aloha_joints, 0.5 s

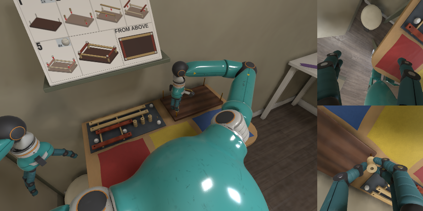R joints 90 89 -49 128 -79 93 122, 406 -267 106, 2 0 -100, -51 86 -1, 10, tips 0 -13 145, 12 15 147, -12 12 147. L joints 104 114 -54 134 -61 94 -20, 331 330 184, 1 -1 -100, 34 -94 1, 126, tips 0 75 145, 12 -74 147, -12 -74 147. Torso joints 379. Base. Camera -74 147 719, 61 -38 -69, -55 -84 -3
[1.815, 1.992, -0.948, 2.343, -1.073, 1.637, -0.354, 1.00, 0.000, 0.075, 0.145, 0.012, -0.074, 0.147, -0.012, -0.074, 0.147, 1.573, 1.560, -0.857, 2.240, -1.387, 1.631, 2.132, 0.08, 0.000, -0.013, 0.145, 0.012, 0.015, 0.147, -0.012, 0.012, 0.147, 0.379, 0.000, 0.000, 0.000]

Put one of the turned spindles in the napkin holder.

[1.815, 1.992, -0.948, 2.343, -1.073, 1.637, -0.355, 1.00, 0.000, 0.075, 0.145, 0.012, -0.074, 0.147, -0.012, -0.074, 0.147, 1.509, 1.547, -0.886, 2.256, -1.461, 1.576, 2.137, 0.00, 0.000, -0.007, 0.143, 0.012, 0.007, 0.144, -0.012, 0.010, 0.146, 0.379, 0.000, 0.000, 0.000]
